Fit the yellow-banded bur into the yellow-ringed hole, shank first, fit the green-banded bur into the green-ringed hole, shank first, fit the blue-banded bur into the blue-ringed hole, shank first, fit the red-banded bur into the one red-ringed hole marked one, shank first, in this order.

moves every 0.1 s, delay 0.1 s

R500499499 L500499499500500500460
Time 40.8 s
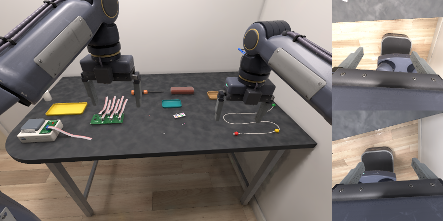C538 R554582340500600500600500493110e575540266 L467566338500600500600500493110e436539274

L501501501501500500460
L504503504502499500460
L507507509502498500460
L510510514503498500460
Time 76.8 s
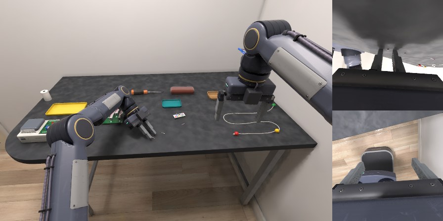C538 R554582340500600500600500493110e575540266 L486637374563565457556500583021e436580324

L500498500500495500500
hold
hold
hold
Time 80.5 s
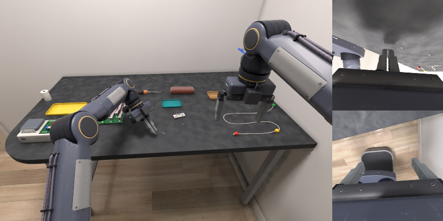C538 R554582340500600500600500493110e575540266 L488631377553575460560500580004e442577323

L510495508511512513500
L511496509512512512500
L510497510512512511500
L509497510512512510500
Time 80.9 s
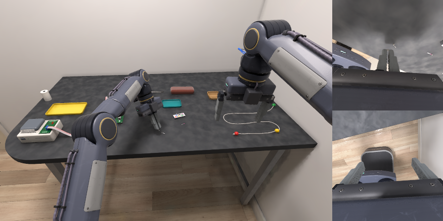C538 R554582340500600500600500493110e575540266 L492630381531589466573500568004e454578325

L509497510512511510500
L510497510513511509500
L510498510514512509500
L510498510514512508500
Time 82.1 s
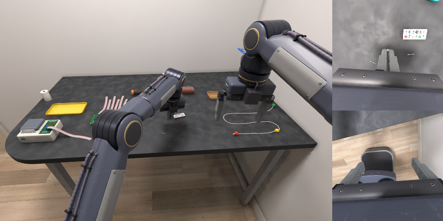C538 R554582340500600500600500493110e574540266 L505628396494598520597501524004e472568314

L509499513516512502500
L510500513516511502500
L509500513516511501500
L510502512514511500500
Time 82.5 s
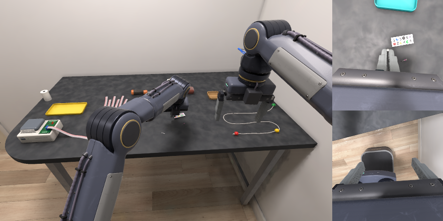C538 R554582340500600500600500493110e574540266 L509628402496590543600501507004e473562310

L507503508510508500500
L504506504506504500500
L501507501503502500500
L500507500
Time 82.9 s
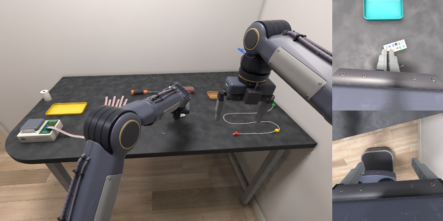C538 R554582340500600500600500493110e575540266 L513630406501583556600502496004e473561308

L499505500
hold
hold
hold
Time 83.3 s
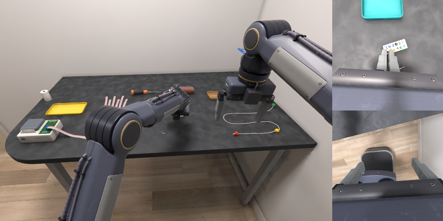C538 R554582340500600500600500493110e574540266 L513632406501582557600502495004e473561308

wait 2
L500500500
L500501500
L500502499
L499502499
L499502499
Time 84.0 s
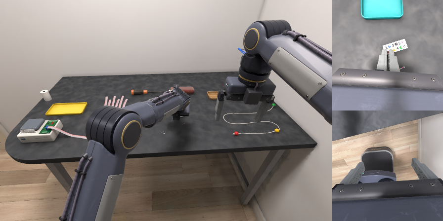C538 R554582340500600500600500493110e574540266 L513633406501582557600502495004e473561309

L499503499
L499504499
L499499499500500500500
hold
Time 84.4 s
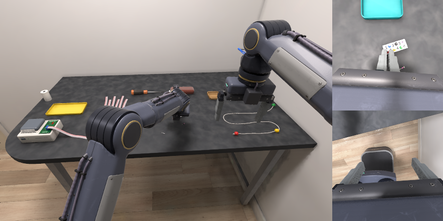C538 R554582340500600500600500493110e575540266 L513633406502582558600501495004e473561309

hold
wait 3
L500498499
L500497498
hold
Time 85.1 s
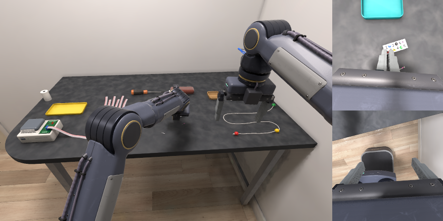C538 R554582340500600500600500493110e574540266 L513633406501582557600502495004e473561308

hold
L499499499
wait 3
L499500499
L499501499
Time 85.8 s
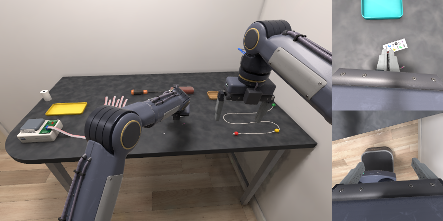C538 R554582340500600500600500493110e574540266 L513633406502582557600502495004e473561308

L499502499
L499502499
L499502499
L499502499
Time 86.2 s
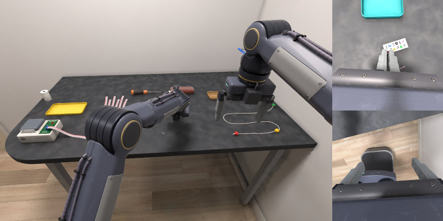C538 R554582340500600500600500493110e574540266 L513634406502582557600501495004e473561308

L500502499
L500502499
L500501499
L499500499
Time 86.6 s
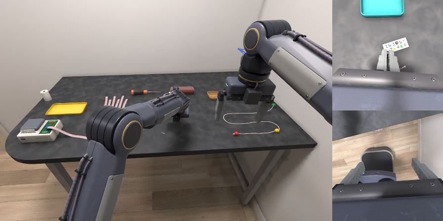C538 R554582340500600500600500493110e574540266 L513635406501582557600502495004e474561308

L499500499
hold
hold
hold
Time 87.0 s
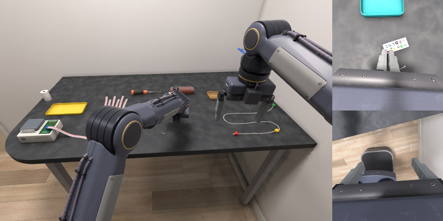C538 R554582340500600500600500493110e574540266 L513635406502582558600501495004e474561308

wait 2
L499500499500500500510
L499500499500500500505
L499499499
L499497499
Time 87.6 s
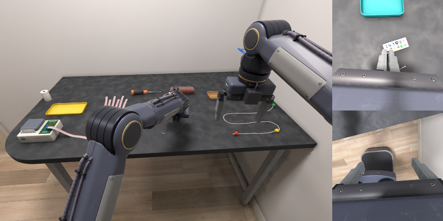C538 R554582340500600500600500493110e574540266 L513635406502582558600501495004e474561308

L500493500
L500489500
L500487499
L499486497
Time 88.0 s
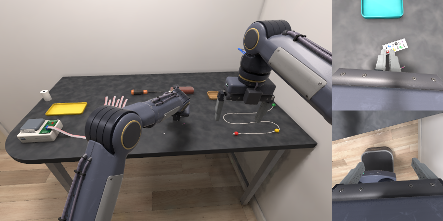C538 R554582340500600500600500493110e574540266 L513633406502582557600501495007e473561308

L500485496500500500540
L499481494500500499540
L499478492500500499540
L499475489500500499540
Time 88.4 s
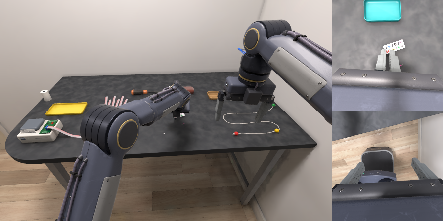C538 R554582340500600500600500493110e574540266 L513627405502582557600501495010e472558306

L499476488
L499479489
L499483490
L499488493
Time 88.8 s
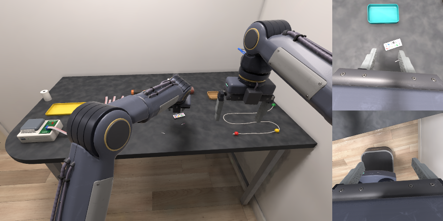C538 R554582340500600500600500493110e574540266 L512617400503582557600500495050e469554302

L499493495
hold
L500498499
hold
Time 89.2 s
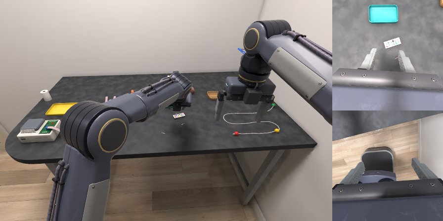C538 R554582340500600500600500493110e574540266 L512614398503582557600500495050e469552300

hold
hold
hold
hold
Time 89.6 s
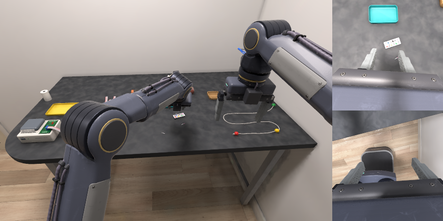C538 R554582340500600500600500493110e574540266 L513614398503582557600500495050e469552300

hold
hold
hold
hold
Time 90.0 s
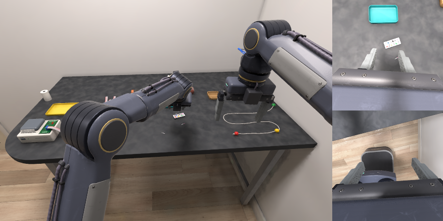C538 R554582340500600500600500493110e574540266 L513614398503582557600500495050e469552300

done
